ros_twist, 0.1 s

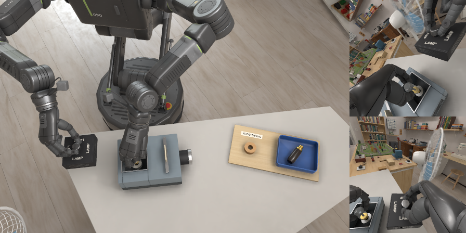R 665 62 190, 11 52 -85, 99 -13 6, 17, tips 15 29 124, 24 61 125, 6 60 125, -10 43 56, -22 42 51. L 638 224 123, 0 0 -100, -99 17 0, 18, tips 15 -30 124, 24 -63 125, 6 -63 125, -10 -44 56, -22 -42 51. Camera 969 454 1067, -45 -12 -88, -17 98 -4

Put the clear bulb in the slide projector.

right_twist: {linear: {x: 0.000, y: 0.000, z: 0.000}, angular: {x: 0.00, y: 0.00, z: 0.00}}
right_gripper: {position: 0.002}
right_thumb: {thumb_x: 0.000, thumb_y: 0.000, thumb_z: 0.000}
right_index: {index_x: 0.000, index_y: 0.000, index_z: 0.000}
right_middle: {middle_x: 0.000, middle_y: 0.000, middle_z: 0.000}
right_ring: {ring_x: 0.000, ring_y: 0.000, ring_z: 0.000}
right_little: {little_x: 0.000, little_y: 0.000, little_z: 0.000}
left_twist: {linear: {x: -0.002, y: -0.002, z: -0.022}, angular: {x: 0.00, y: 0.00, z: 0.00}}
left_gripper: {position: 0.003}
left_thumb: {thumb_x: 0.000, thumb_y: 0.000, thumb_z: 0.000}
left_index: {index_x: 0.000, index_y: 0.000, index_z: 0.000}
left_middle: {middle_x: 0.000, middle_y: 0.000, middle_z: 0.000}
left_ring: {ring_x: 0.000, ring_y: 0.000, ring_z: 0.000}
left_little: {little_x: 0.000, little_y: 0.000, little_z: 0.000}
